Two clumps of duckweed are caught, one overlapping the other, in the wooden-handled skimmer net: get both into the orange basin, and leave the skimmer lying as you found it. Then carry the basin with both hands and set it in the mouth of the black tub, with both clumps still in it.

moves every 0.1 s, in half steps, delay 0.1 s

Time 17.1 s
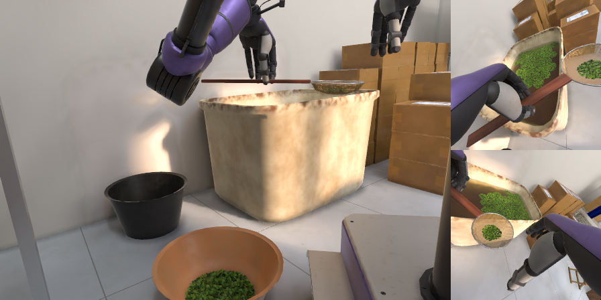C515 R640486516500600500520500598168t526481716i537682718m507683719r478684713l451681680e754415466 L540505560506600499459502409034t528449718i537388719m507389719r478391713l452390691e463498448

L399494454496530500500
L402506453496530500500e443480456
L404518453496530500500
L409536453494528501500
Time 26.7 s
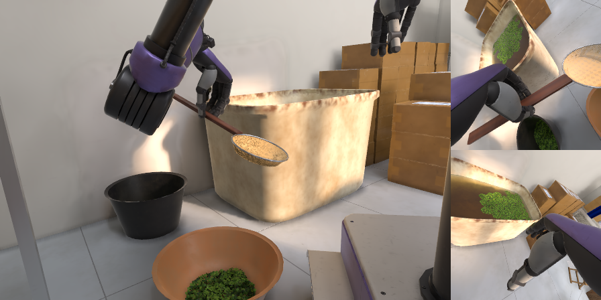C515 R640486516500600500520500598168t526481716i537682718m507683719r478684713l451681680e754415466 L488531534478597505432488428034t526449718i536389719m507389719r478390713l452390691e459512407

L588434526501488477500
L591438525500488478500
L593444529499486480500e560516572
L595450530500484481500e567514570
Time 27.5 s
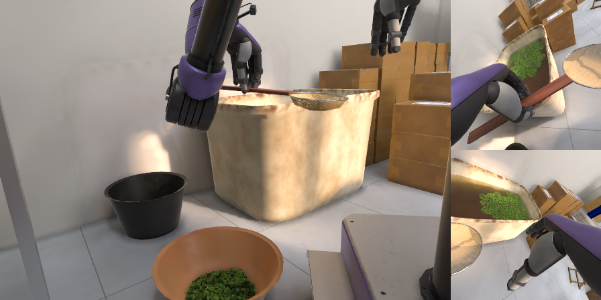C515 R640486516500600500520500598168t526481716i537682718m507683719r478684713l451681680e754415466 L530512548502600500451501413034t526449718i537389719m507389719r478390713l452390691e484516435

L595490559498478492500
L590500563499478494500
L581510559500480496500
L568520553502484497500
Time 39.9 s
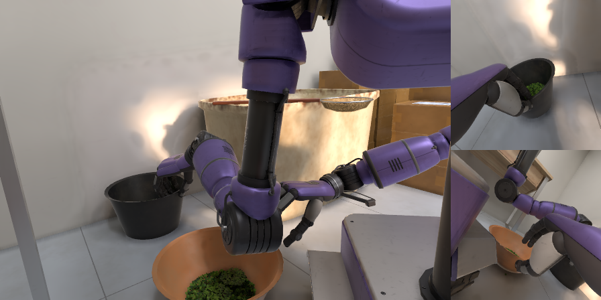C515 R539628464441576472428435477066t526536717i537628719m507628719r478629713l452633691e704542463 L443623550488595528590522462000t526430717i536407719m507404720r478400713l452386691e512584398

hold
Lm501509496
Lt503472490l500502499
Ll500503499
L504496498e494500506
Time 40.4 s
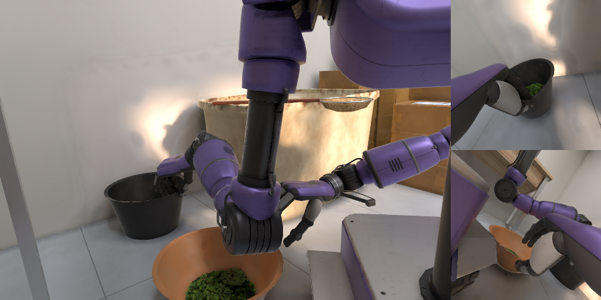C515 R539628464441576472428435477066t526536717i537628719m507628719r478629713l452633691e704542463 L443623550488595528589523461000t526429717i536407719m507404720r478401713l452387691e512584398

L510496495l500501500e482498498
L522496488e473496490
L534496484e466494483
L546496480e455490478
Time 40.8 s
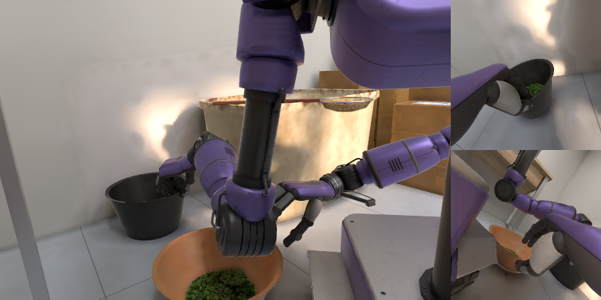C515 R539628464441576472428435477066t526536717i537628719m507628719r478629713l452633691e704543463 L447623548487595528589524462000t527429717i537406719m507404720r478401713l452387691e506583394

L557496478e446486477
L566496471e443482478
L576496468e463488481
L578496467e467488485
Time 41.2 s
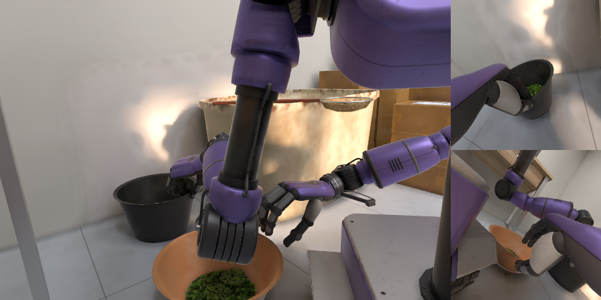C515 R539628464441576472428435477066t526536717i537628719m507628719r478629713l452633691e704542463 L461622542486595529589525463000t527429717i537406719m507404720r478401713l452387691e498580386

L580498468e480494490
L577496469e507500493
L580498468e503500495
L580496468i499514494m500510495r500504498e488496500
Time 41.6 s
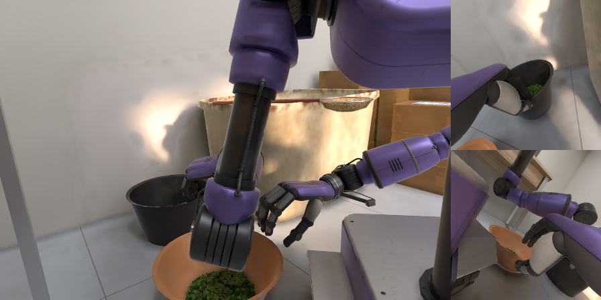C515 R539629464441576472428435477066t526536717i537628719m507628719r478629713l452633691e704542463 L477623535486595529589525463000t527429717i537406719m507404720r479402713l452388691e497579380

L577496466e503500499
L572498470e509504501
L564496475e503502507
L551496480e490500515
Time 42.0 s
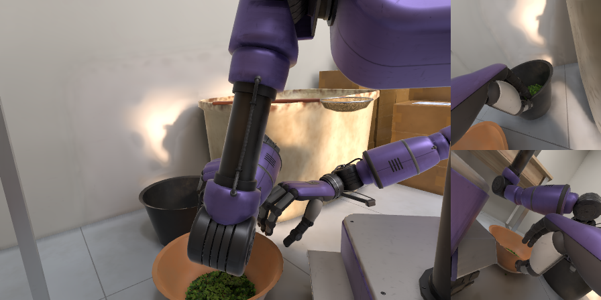C515 R539629464441576472428435477066t526536717i537628719m507628719r478629713l452633691e704543463 L492623529486595529589525463000t527429717i537406719m507404719r478402712l452388691e497579378

L541494484e495502516
L526498489e503504514
L516496494
L507494497
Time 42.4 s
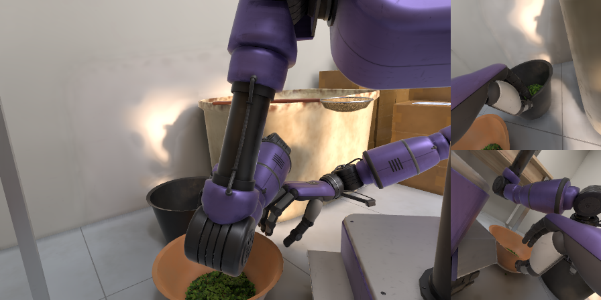C515 R539628464441576472428435477066t526536717i537628719m507628719r478629713l452633691e704543463 L499623526487595529590524462000t527429717i537406719m507404719r478402712l452388691e496579378

hold
hold
L500496500t502474490r500502499l500501500
Lt502479493i499511496m501508497
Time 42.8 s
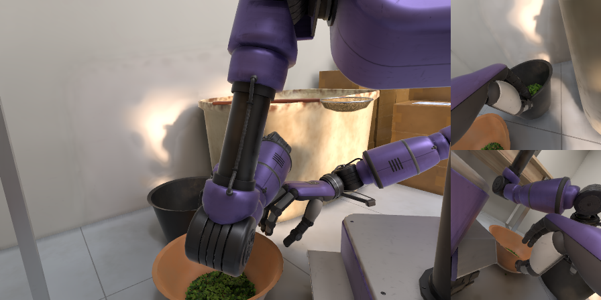C515 R539628464441576472428435477066t526536717i537628719m507628719r478629713l452633691e704543463 L499622526487595528590523462000t527429717i537406719m507404719r478402712l452389691e496579378

Lt501492498i500504499m500503499r500501500l499500500
Lt500501500i500499500m500499500r500499500l500499500
Lt500502500i500498500m500498500r500498500l500497500
Lt500502500i500497500m500497500r500496500l500496500
Lt500502499i500495500m500495500r500495500l500495500
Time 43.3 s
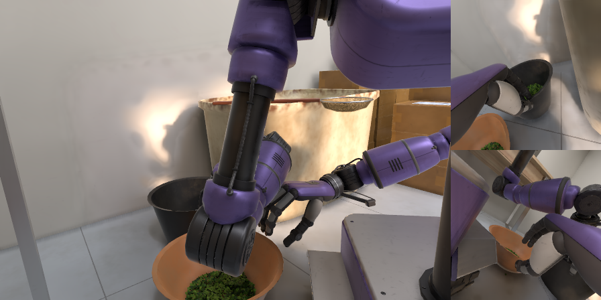C515 R539628464441576472428435477066t526536717i537628719m507628719r478629713l452633691e704543463 L499622526488595528590522462003t526433718i537404719m507403719r478401712l452387691e496579378

L500498500500500500500t500511499i500489500m500489500r500489500l500489500
Lt500513499m500491500r500491501l500492500
Lr500495501l500497500
Lt500503501l500503500
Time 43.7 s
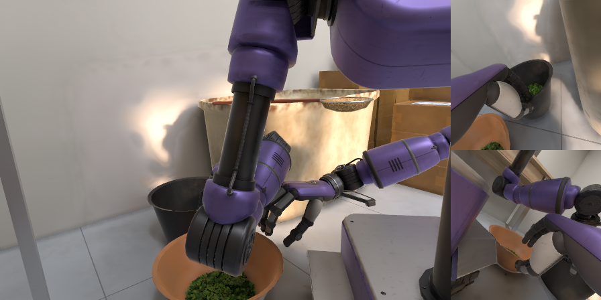C515 R539628464441576472428435477066t526536717i537628719m507628719r478629713l452633691e704543463 L499622526488595528590522462025t526444717i537394719m507392720r478390712l452377691e497579378

Ll500506500
Lt500498500i500499500l500506500
Ll500507500
hold
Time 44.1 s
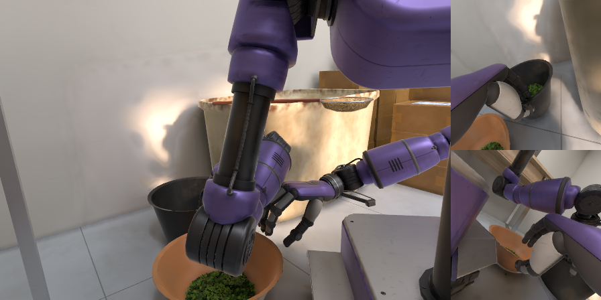C515 R539628464441576472428435477066t526536717i537628719m507628719r478629713l452633691e704543463 L499622526488595528590522462026t526444718i537392719m507392720r478391713l452383691e497579378

hold
L501492498t500504500i500496500m500496499r500496500l500497500
L502484497t500512500i500488500m500488499r500488500l499488500
L505468496t500520500i500481500m500483499r500481500l500483500
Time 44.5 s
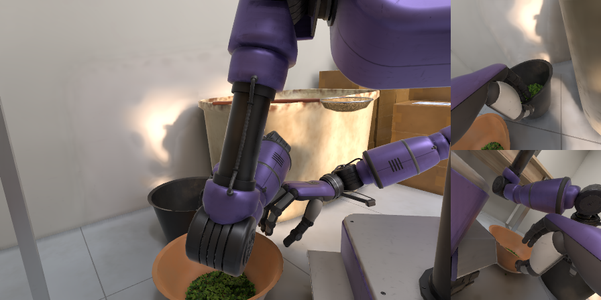C515 R539629464441576472428435477066t526536717i537628719m507628719r478629713l452633691e704543463 L500621526488595528590522462030t526446717i537390719m507390719r478389713l452385691e497579378

L506458494t500516500m500484500l500485500
L503448485497496501500m500491501e507506519
L494446472494492501500e507506519
L480452454492488505500e508504510
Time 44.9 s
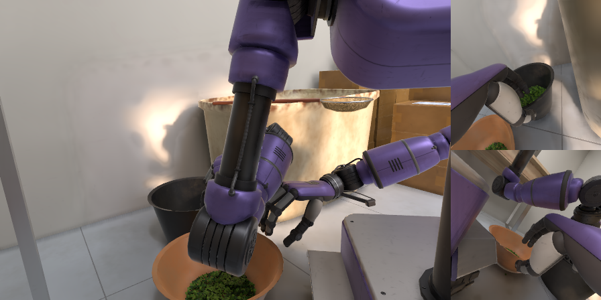C515 R539628464441576472428435477066t526536717i537628719m507628719r478629713l452633691e704543463 L500612524487595527590523464065t526464717i537373719m507372719r478371713l452368691e498579379

L466462435487486506500e509502501
L451474421487482506500e505500489
L441482414485480505500e502496482
L434496410485480505500e497492475
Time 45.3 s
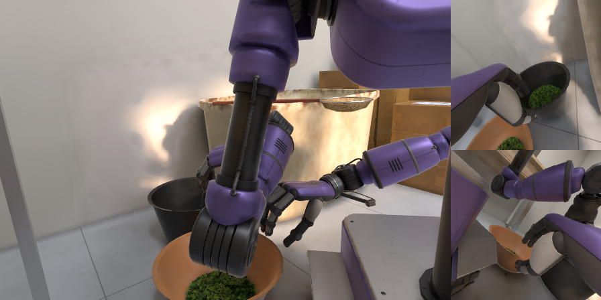C515 R539628464441576472428435477066t526536717i537628719m507628719r478629713l452633691e704543463 L492605509482597519593523472066t526464717i537372719m507372719r478371713l452368691e498578374

L433502409483480504500e495490468
L431514408484482502500e492486461
L431518412487484499500e490482453
L428526413489486495500e489476447
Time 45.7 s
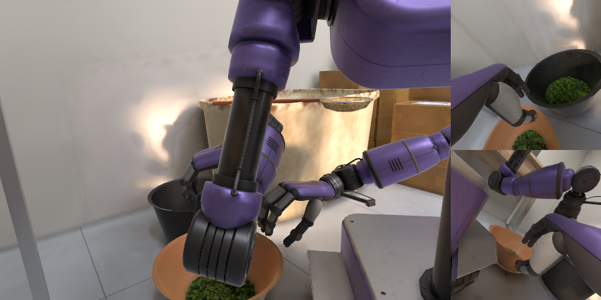C515 R539628464441576472428435477066t526536717i537628719m507628719r478629713l452633691e704543463 L478606490481598507596520482066t526464717i537372719m507372719r478371713l452368691e495574361

L424532415488488492500e488472442
L423538417489490488500e485468438
L421542420491494485500e463456440
L417546425491498480500e451450442
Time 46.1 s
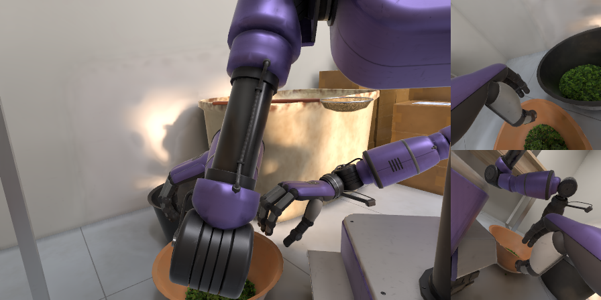C515 R539628464441576472428435477066t526536717i537628719m507628719r478629713l452633691e704543463 L463613472492600499599508487066t526464717i537372719m507372719r478371713l452368691e491564345

L413550432490502475500e450448451
L420546443491504473500e442450465
L430540457494504477500e444458480
L452530471495502485500
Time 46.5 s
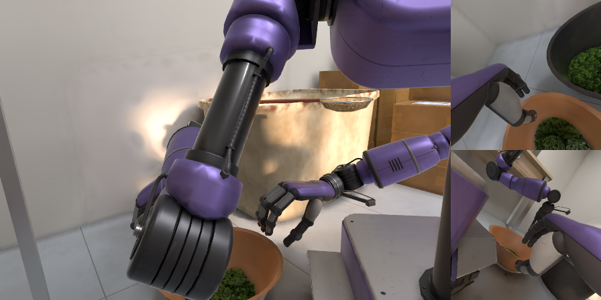C515 R539628464441576472428435477066t526536717i537628719m507628719r478629713l452633691e704542463 L448624459515599493597484484066t526464717i537372719m507372719r478371713l452368691e480553335

L469516485497502493500
L485506493
hold
hold
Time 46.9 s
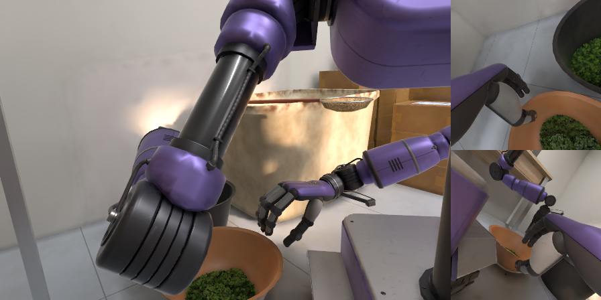C515 R539629464441576472428435477066t526536717i537628719m507628719r478629713l452633691e704542463 L442627456523597491596476483066t526464717i537372719m507372719r478371713l452368691e477551334

hold
hold
L501500498
L501502498
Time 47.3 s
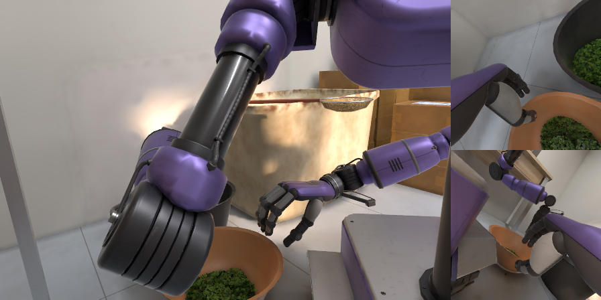C515 R539628464441576472428435477066t526536717i537628719m507628719r478629713l452633691e704542463 L442627456520597491596478484066t526464717i537372719m507372719r478371713l452368691e478551334

L501502498
hold
hold
R496504500t500503500i500496500m500496500r500496500l500497500 L503506499t500495500i500503500m500505500r500505500l500504500
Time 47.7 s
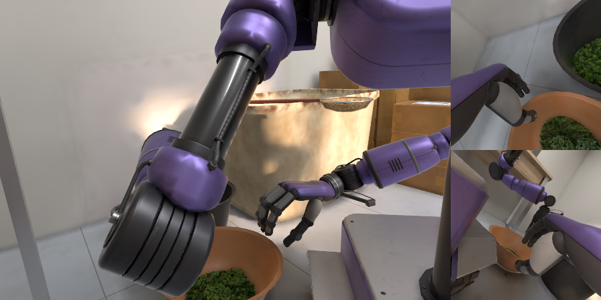C515 R539628464441576472428435477066t526536717i537628719m507628719r478629713l452633691e704542463 L443627456520597491596478484066t526464717i537372719m507372719r478371713l452368691e478551334

R491512499502500501500t500504500r500495500l500496500e482526476 L503514499i500504500l500505500
R484524495502500504500i500495500m500495500r500495500l500496500e473544461 L506528499t500495500m500506499r500505500l500505500
R479536496502502504500t500503500i500496500m500496500r500495500l500496500e465550451 L507536497t500496500i500504500m500505500r500505500l500505500
R476540496505502503500t500503500i500496500m500496500r500495500l500496500e457550446 L508544495t500497500i500504500m500505500r500505500l500505500
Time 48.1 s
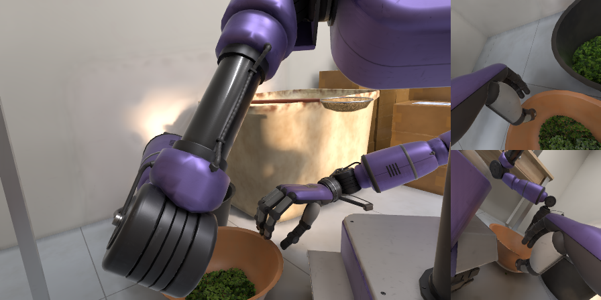C515 R536634463439575472429434476057t526540717i537622719m507623719r478623713l452628691e700549457 L444633456521597490596478484055t526459717i537377719m507379719r478377713l452373691e480552334

R476536496505502503500i500496500m500496500r500495500l500496500e457546446 L507542497t500497500m500504500r500505500l500505500
R482528495t500503500i500496500m500496500r500495500l500495500e465534458 L507530497t500497500i500504500m500505500r500505500l500505500
R489520498503504499500t500503500i500496500m500496500r500495500l500495500e478522471 L504518498t500496500i500504500m500505500r500505500l500505500
Ri500496500m500496500r500495500l500495500 L501506498t500496500m500505500r500505500l500505500
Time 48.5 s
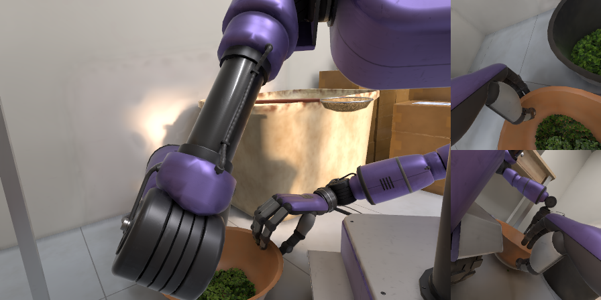C515 R532640463438574474430433475049t526543717i537617719m507618719r478617713l452622691e693556449 L445640455521597490596478484046t526455718i537382719m507385719r478384713l452380691e482553334

R498500499t500503500i500496500m500496500r500495500l500495500 Lt500496500i500504500m500505500r500505500l500505500
Rt500503500i500496500m500496500r500495500l500495500 Lt500496500i500504500m500505500r500505500l500505500
Rt500503500i500496500m500496500r500495500l500495500 Lt500496500m500505500r500505500l500505500
Rt500504500i500496500m500496500r500495500l500494500 Lt500496500i500504500m500505500r500505500l500505500
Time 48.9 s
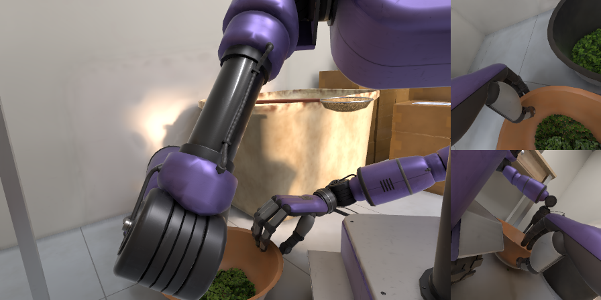C515 R532640463438574475430433475041t527546717i536612719m507613719r478610713l452616691e693556449 L445640455521597491596478484035t527450718i537387719m507391719r478390713l452386691e482553334

Rt500504500i500495500m500496500r500495500l500494500 Lt500496500i500504500m500505500r500505500l500504500
Rt500504500i500495500m500496500r500495500l500494500 Lt500496500m500505500r500505500l500504500
Rt500504500i500495500m500496500r500495500l500494500 Lt499495500i500504500m500505500r500505500l500504500
Rt500504500i500495500m500496500r500495500l500494500 Lt499495500i500504500m500505500r500505500l500504500
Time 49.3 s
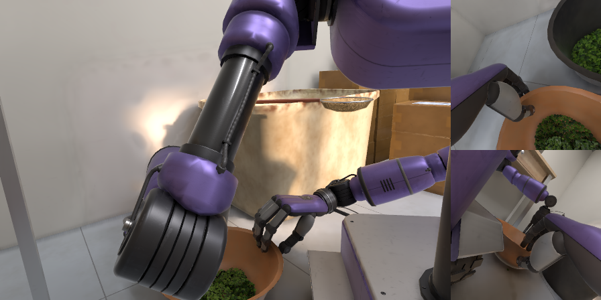C515 R532640463438574475430433475031t527551717i536606719m507608719r478604713l452608691e693556449 L445640455521597491596478484025t527445718i536391719m507397719r478396713l452392691e482553334

Rt499504500i500495500m500496500r500495500l500494500 Lt500495500m500505500r500505500l500504500
Rt499504500i500495500m500496500r500495500l500494500 Lt500495500i500504500m500505500r500505500l500504500
Rt500504500i500495500m500496500r500495500l500494500 Lt500495500i500504500m500505500r500505500l500504500
Rt500505500i500495500m500496500r500500499l500494500 Lt500495500i500504500m500505500r500506500l500504500
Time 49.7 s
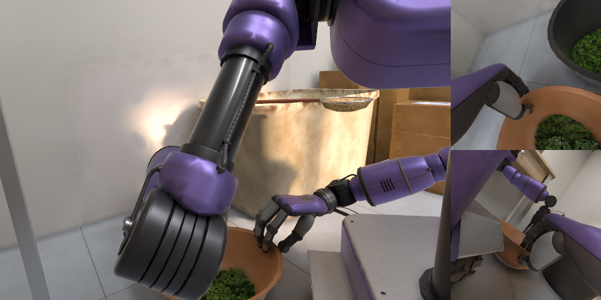C515 R532640463438574475430433475020t526556717i536600719m507603719r478599713l452601691e693556449 L445640455521597491596478484013t526439718i536396719m507404719r478403713l452397691e482553334

Rt500505500i500495500m500496500r500501500l500495500 Lt500495500i500504500m500505500r500505500l500504500
Rt500505500i500495500m500495500 Lt500495500i500504500l500504500
Rt500505500i500495500m500495500l501499500 Lt500495500i500504500m500500499l500505500
Rt500505500i500495500m500495500 Lt500495500i500504500m500499499
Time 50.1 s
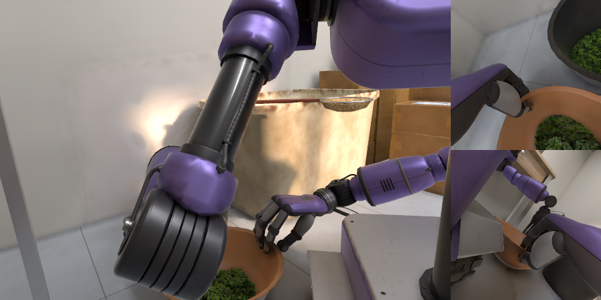C515 R532640463438574475430433475008t527562717i536594720m507597719r478600713l452597692e693556449 L445640455521597491596478484003t527433718i536401719m507407720r478408713l452402691e482553334

Rt500504500m500495500 Lt500495500i500504500
Rt500505500m500495500 Lt499500500i500504500
Rt500505499i500497499m500500499r500498499l500498499 Lt500495498i500502499m500501500r500501500l499501500
Rt500506498i500496498m500500499 Lt501484494i500507497m500504498
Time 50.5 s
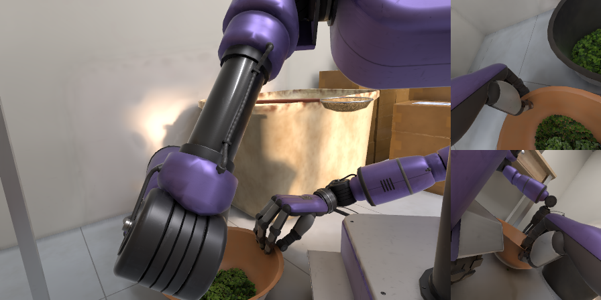C515 R532640463438574475430433475002t527565718i537591720m507594720r478600713l452597692e693556449 L445640455521597491596478484001t526431718i537403720m507406719r478408713l452404691e482553334

Rt500509497i500493498m500497498 Lt503473490i499512495m501507497
Rt500509497 Lt503472489i499514494
Rt501510497i499493498m500496499l500499500 L500498500m501507497
Rt501511497 Lt503474490i499514495
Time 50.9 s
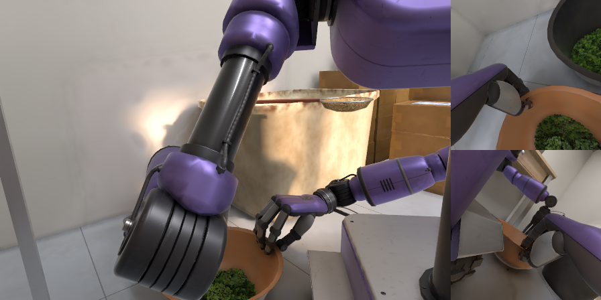C515 R531640463438574475430433475000t526566717i537590720m507594719r478599713l452596691e693556449 L445641455521597491596478484000t527428717i537403719m507407719r478408713l451405691e482553334

Rt501512497i499493498
Ri500492497m500496498 Lr500501499
Rt501513496l500498499
Rt501514496i499491497m500495498 Lr501505498
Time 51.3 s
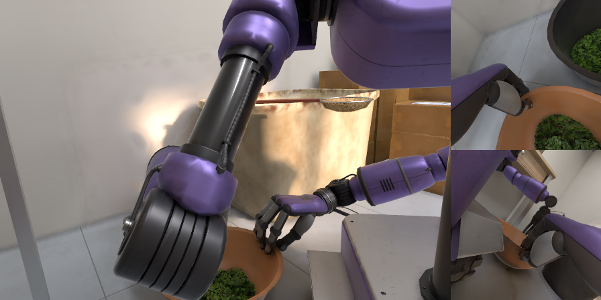C515 R532640463438574475430433475000t526566718i537590720m507594719r478599713l452596691e693556449 L445640455521597491596478484000t527428717i537403719m507407719r478408713l451405691e482553334

Rt501515495i499490497 L498498499
hold
Rt502517495i499489496m501494498r500498499l500499500
hold
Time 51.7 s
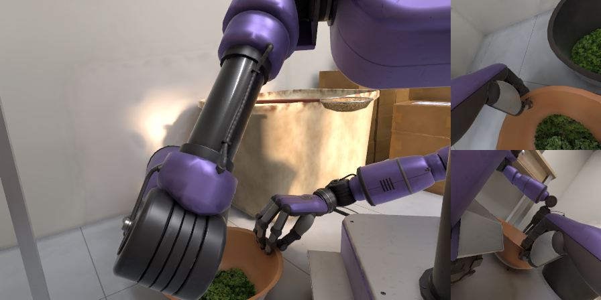C515 R532640463438574475430433474000t526566717i537590720m507593719r478599712l452596691e693556449 L445640455521597491596478483000t527428717i537404719m507407719r478410713l451405691e482553334

Rt502519494i498489495m501494497 Lr500502499
hold
Rt502520493i499488495
hold
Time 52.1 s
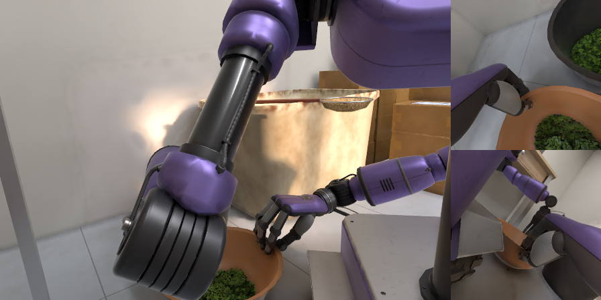C515 R532640463438575476430433474000t526567717i537590720m507593719r478599712l452596691e693556449 L445640455521597491596478483000t527428717i537403719m507407719r478409713l451405691e482553334

Rt502522493i499486495m500493497l501498500
hold
Rt502523492i498485494m500492496
hold
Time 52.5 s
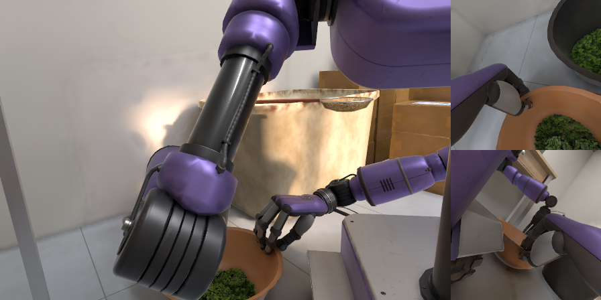C515 R532640463438575476430433474000t526567717i537590720m507593720r478599712l452596692e693556449 L445640455521597491596478483000t527428717i537403719m507407719r478409713l451405691e482553334

Rt503525491i498484494
hold
Rt503527490i499483493m501491495l500498499
hold
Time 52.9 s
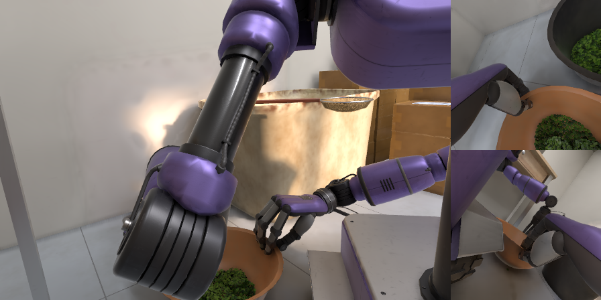C515 R532640463438575476430433474000t526567717i537590720m507593719r478599712l452596692e693556449 L445640455521597491596478483000t527428717i537403719m507407719r478409713l451405691e482553334

Rt503528490r501498499
hold
hold
hold
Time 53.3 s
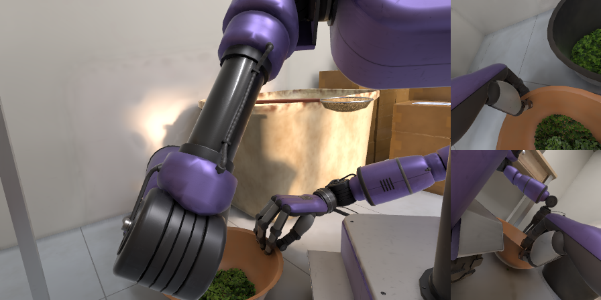C515 R532640463438575476430433474000t527567717i538590720m507593719r479598712l452596691e693556449 L445640455521597491596478483000t527428717i537403719m507407719r478409713l451405691e482553334

hold
hold
hold
hold
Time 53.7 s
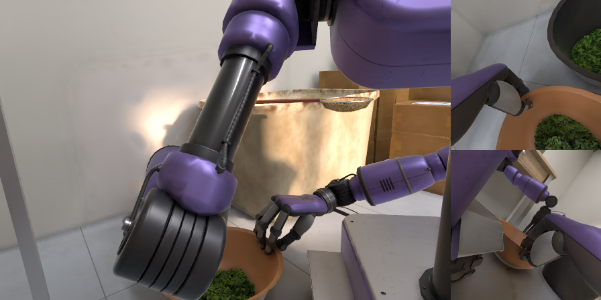C515 R532640463438575476430433474000t527567717i538590720m507593719r479598712l452596691e693556449 L445640455521597491596478483000t527428717i537403719m507407719r478409713l451405691e482553334

hold
hold
Ri497482493r500499500
hold
hold
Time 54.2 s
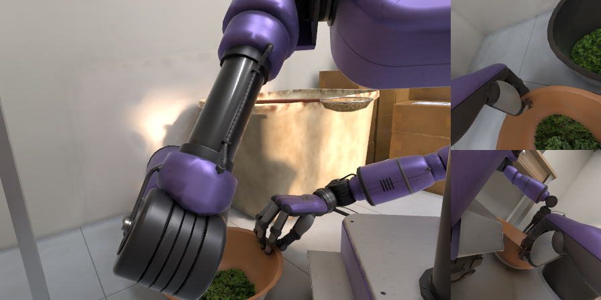C515 R532640463438575476430433474000t527567717i537590720m507593719r479599712l452596691e693556449 L445640455521597491596478483000t527428717i537403719m507407719r478409713l451405691e482553334

hold
hold
Lt503475490i499515494m500508496r501503499
hold
